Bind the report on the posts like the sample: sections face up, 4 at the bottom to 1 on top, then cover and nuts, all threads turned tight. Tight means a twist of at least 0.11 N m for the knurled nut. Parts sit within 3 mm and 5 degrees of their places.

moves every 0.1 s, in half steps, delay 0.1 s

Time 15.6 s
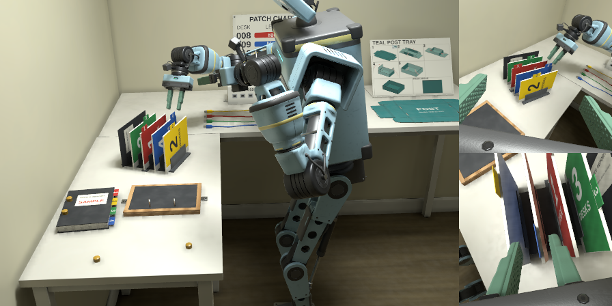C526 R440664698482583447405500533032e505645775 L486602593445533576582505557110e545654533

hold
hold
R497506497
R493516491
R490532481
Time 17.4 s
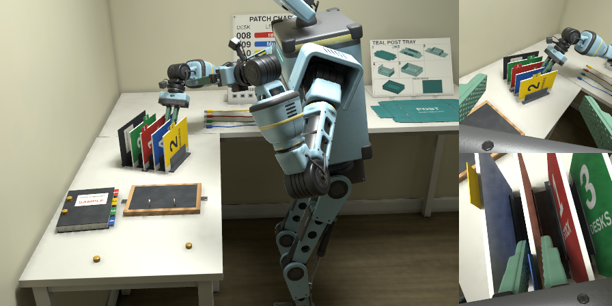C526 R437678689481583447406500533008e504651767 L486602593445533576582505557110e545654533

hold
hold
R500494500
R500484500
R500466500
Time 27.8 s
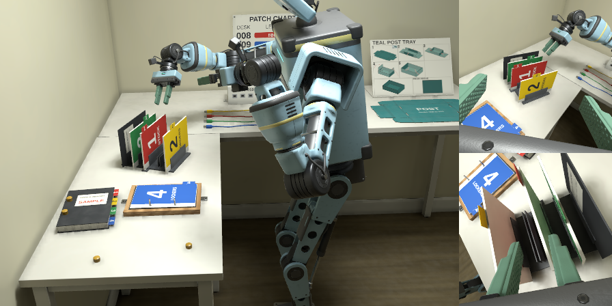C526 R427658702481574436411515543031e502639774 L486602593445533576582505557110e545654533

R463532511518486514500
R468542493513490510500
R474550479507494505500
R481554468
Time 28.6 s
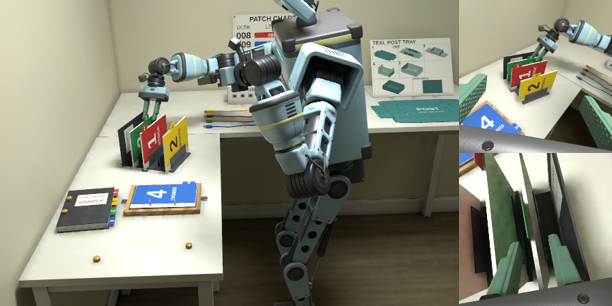C526 R416675698481581445406500533031e495640762 L486602593445533576582505557110e545654533

R498508495
hold
hold
R500500500500500500468
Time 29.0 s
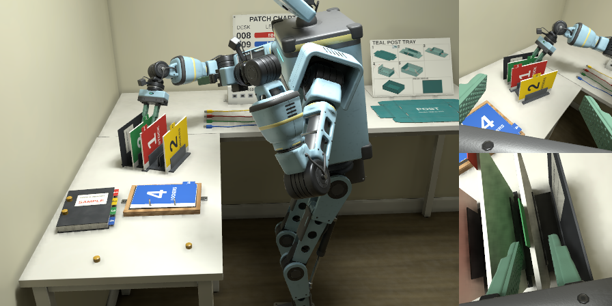C526 R415678697481581445406500533031e495641761 L486602593445533576582505557110e545654533

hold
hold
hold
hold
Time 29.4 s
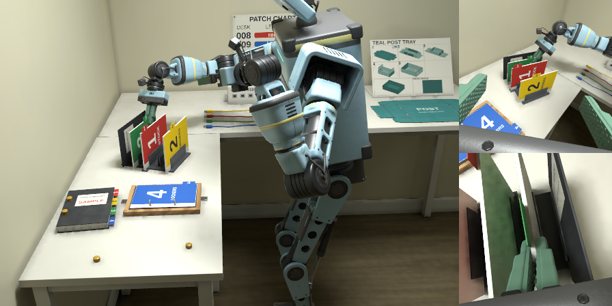C526 R415678697481581445406500533004e495641761 L486602593445533576582505557110e545654533

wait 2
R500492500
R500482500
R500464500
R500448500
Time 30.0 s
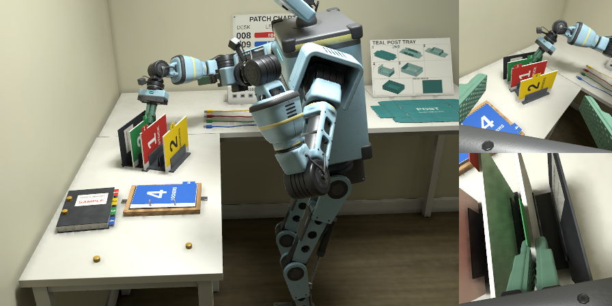C526 R415676697481582445406500533004e494641761 L486602593445533576582505557110e545654533

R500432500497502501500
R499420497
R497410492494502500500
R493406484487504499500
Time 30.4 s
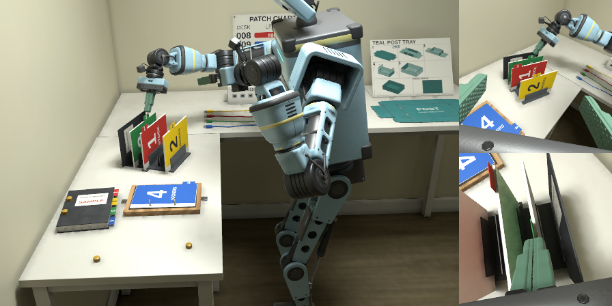C526 R415662696480581444406500534000e493635762 L486602593445533576582505557110e545654533

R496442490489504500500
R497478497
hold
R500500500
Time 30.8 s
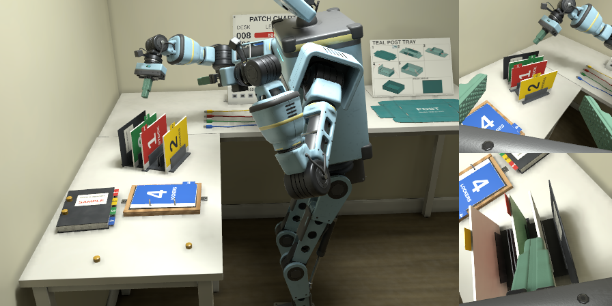C526 R414649694479577440407502536000e491631762 L486602593445533576582505557110e545654533

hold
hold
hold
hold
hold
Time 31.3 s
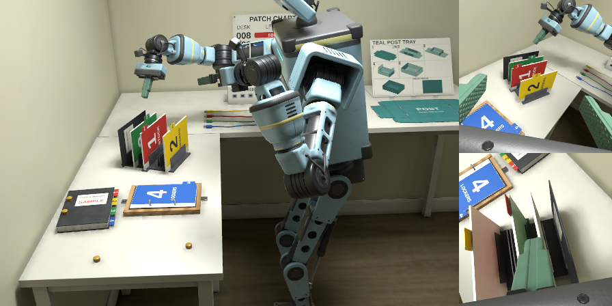C526 R414649694479577440407502536000e491631762 L486602593445533576582505557110e545654533

R500502500500500500532
R501508503
R502518505503500499500
R503532508504498500500
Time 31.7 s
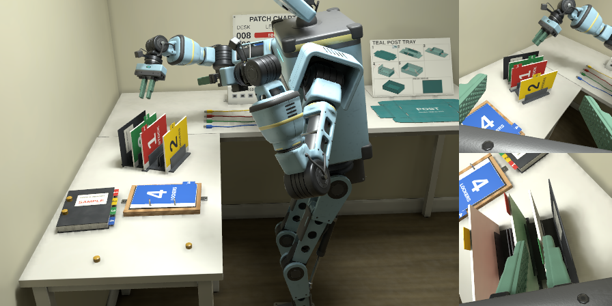C526 R415651695479577440407502536026e491631762 L486602593445533576582505557110e545654533

R504546510506496500500
R504556512507496499500
R504558510507498499500
R503564508506498500500
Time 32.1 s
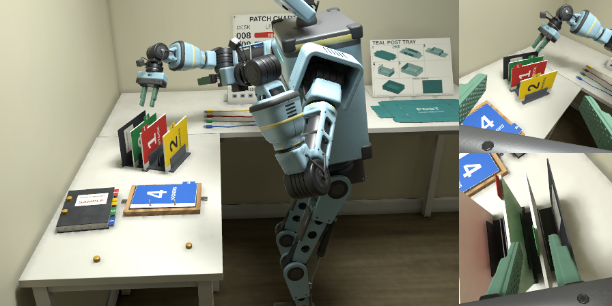C526 R415661697480580443406501534032e493634763 L486602593445533576582505557110e545654533

R502564505
R501560503
R500550500
R500536500
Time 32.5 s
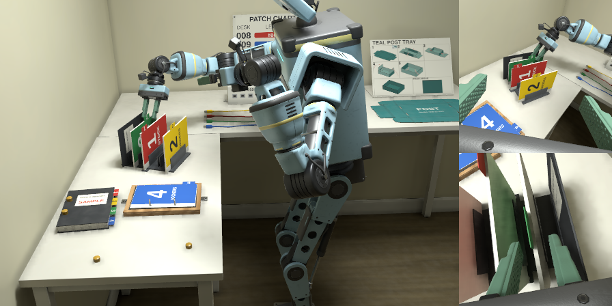C526 R416674698481581445406500533032e495639763 L486602593445533576582505557110e545654533

R500522500
hold
hold
R500500500
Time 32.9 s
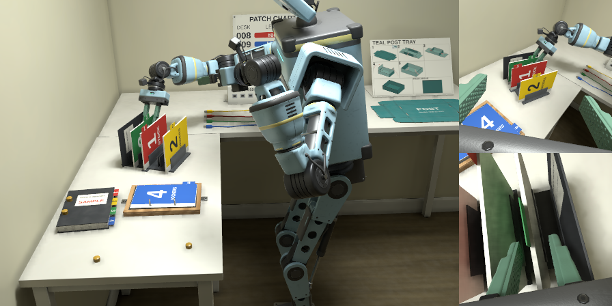C526 R416678698480581445406500533032e495641762 L486602593445533576582505557110e545654533

hold
R500500500500500500468
hold
hold
hold
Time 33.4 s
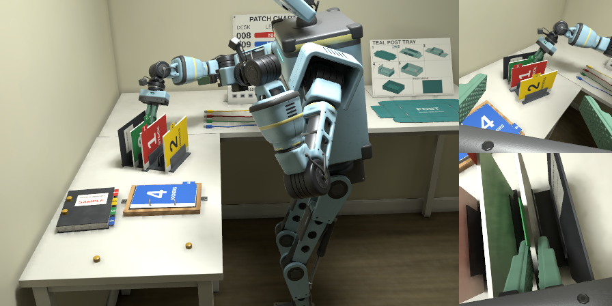C526 R416678698480581445406500533004e495641762 L486602593445533576582505557110e545654533

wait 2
R500498500
R500490500
R500478500
R500458500
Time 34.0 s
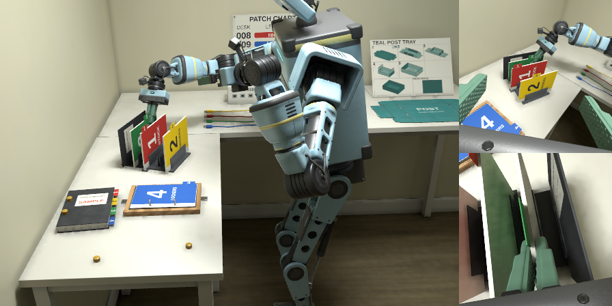C526 R416677698481581445406500533004e495641762 L486602593445533576582505557110e545654533

R500442500
R499424497
R498416495496502500500
R495406487490504503500
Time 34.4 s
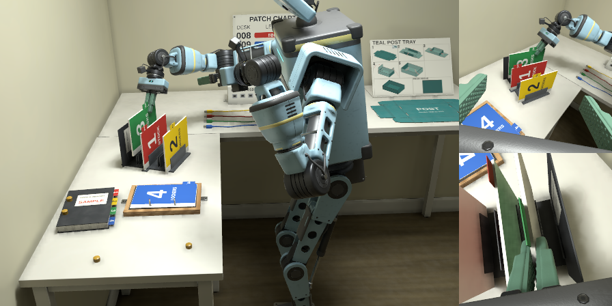C526 R416663698480581445406500533004e494636763 L486602593445533576582505557110e545654533

R491406479486508503500
R492406467480510501500
R496410457474512500500
R503420450470514499500
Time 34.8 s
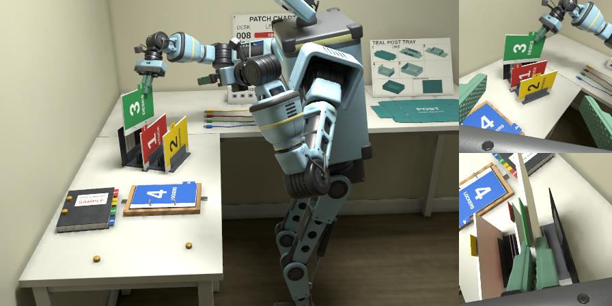C526 R414643692476574437408504539004e491629762 L486602593445533576582505557110e545654533

R512434444469514496500
R523452438470514494500
R531468435469516492500
R539486432468514489500
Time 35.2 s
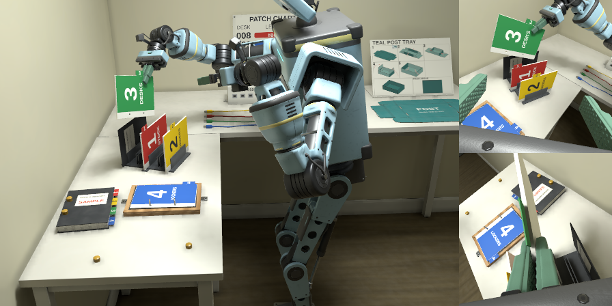C526 R417630680470559425413516547004e491630761 L486602593445533576582505557110e545654533

R544498429469514487500
R547510428469514485500e516556487
R550520430469514485500 L500500500
R550530430470514483500
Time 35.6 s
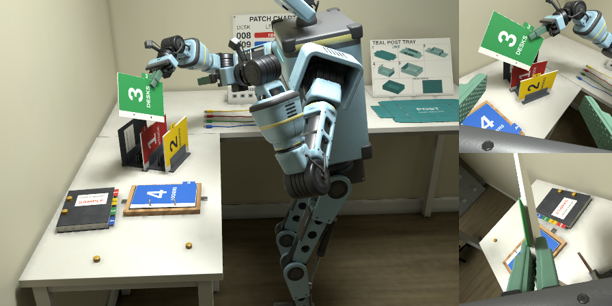C526 R427630665466544417421536550004e493640759 L486602593445533576582505557110e545654533

R552536431471514482500
R550544432472512480500
R549548434474512479500
R546554435474514479500
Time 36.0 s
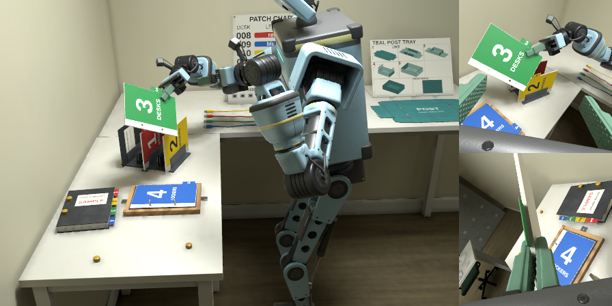C526 R437639650463531412433556548004e499653755 L486602593445533576582505557110e545654533

R544556436475514477500
R540562439475514477500
R537562442475514477500
R531566446478514476500
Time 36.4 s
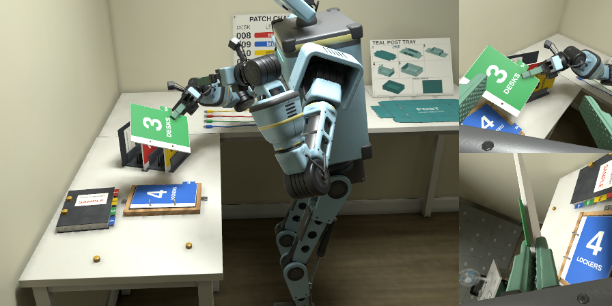C526 R446652636457521412449575543004e508669744 L486602593445533576582505557110e545654533

R523566449478514474500
R518568451481516473500
R512568455483516473500
R504568458483516473500
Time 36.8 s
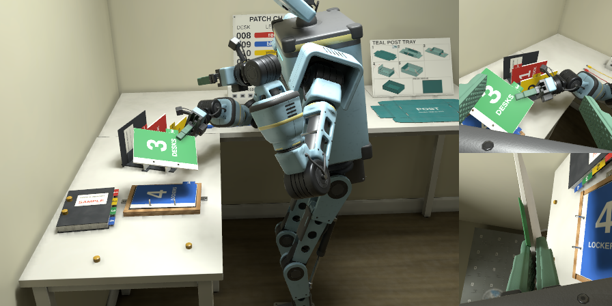C526 R451667625451517414470589535004e523682730 L486602593445533576582505557110e545654533

R496570462483516473500
R491568468486516475500e542512444
R491562475489514478500e532506455
R492552484492510484500e519502469
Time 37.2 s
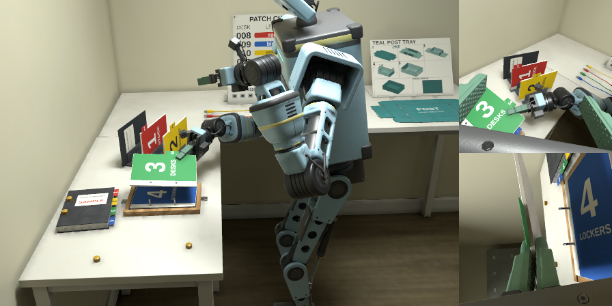C526 R450682618445518419491596527004e534687716 L486602593445533576582505557110e545654533

R494544489494508489500e511500483
R496530494
R499520497
hold
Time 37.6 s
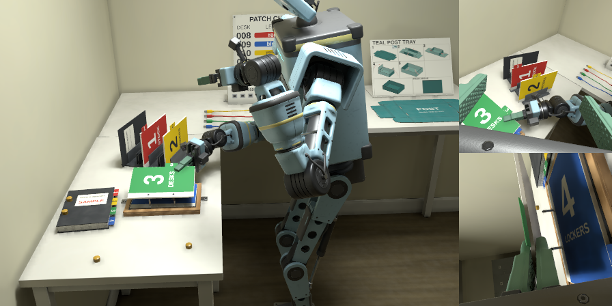C526 R449690615442519421499597523004e537687712 L486602593445533576582505557110e546654533

hold
hold
R500500500498500499500
hold
R501502503
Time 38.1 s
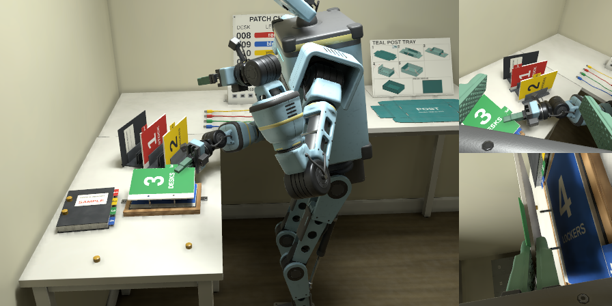C526 R449691615442519420500597523004e536687712 L486602593445533576582505557110e546654533

R503506503
R503510503
R502510501
R500510500
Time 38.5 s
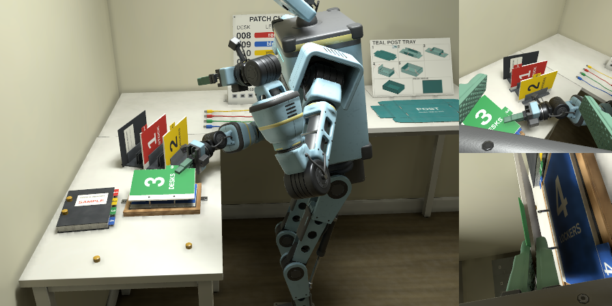C526 R449692616442519420500597523004e537687713 L486602593445533576582505557110e546654533

R500512500
R500512500
R500510500
R500508500
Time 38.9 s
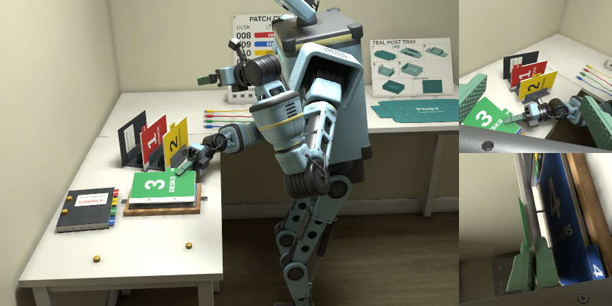C526 R450695616442519420500597523004e536687714 L486602593445533576582505557110e546654533

R500506500
R500504500
R500502500
hold
